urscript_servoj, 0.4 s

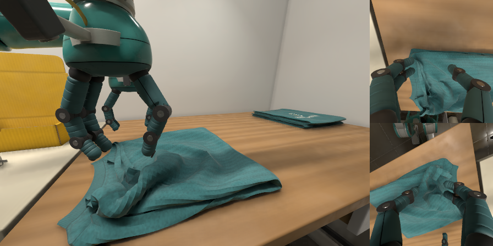R joints 126 29 -83 107 101 -81 17, 353 82 108, 0 0 -100, 6 100 0, 49, tips 0 -34 146, 12 33 147, -12 33 147. L joints 95 51 -55 89 -97 101 -15, 552 149 84, -1 1 -100, 30 -95 -1, 67, tips 0 42 145, 12 -42 147, -12 -42 147. Torso joints 404. Base. Head 0 15. Camera 192 0 181, 97 0 -26, 0 -100 0
servoj([2.1990, 0.4996, -1.4426, 1.8631, 1.7670, -1.4065, 0.3036]) # right
rq_move(155) # right
set_thumb([0.000, -0.034, 0.146]) # right
set_index([0.012, 0.033, 0.147]) # right
set_middle([-0.012, 0.033, 0.147]) # right
servoj([1.6542, 0.8922, -0.9613, 1.5599, -1.6984, 1.7631, -0.2680]) # left
rq_move(120) # left
set_thumb([0.000, 0.042, 0.145]) # left
set_index([0.012, -0.042, 0.147]) # left
set_middle([-0.012, -0.042, 0.147]) # left
set_torso([0.404])
set_base([0.000, 0.000, 0.0000])
set_head([-0.0010, 0.2634])

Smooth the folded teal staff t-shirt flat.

servoj([2.1401, 0.5773, -1.4423, 1.8798, 1.7315, -1.4006, 0.0638]) # right
rq_move(127) # right
set_thumb([0.000, -0.039, 0.146]) # right
set_index([0.012, 0.039, 0.147]) # right
set_middle([-0.012, 0.040, 0.147]) # right
servoj([1.6574, 0.8666, -0.9745, 1.5592, -1.7112, 1.7626, -0.2457]) # left
rq_move(142) # left
set_thumb([0.000, 0.034, 0.145]) # left
set_index([0.012, -0.035, 0.146]) # left
set_middle([-0.012, -0.036, 0.146]) # left
set_base([0.000, 0.000, 0.0001])
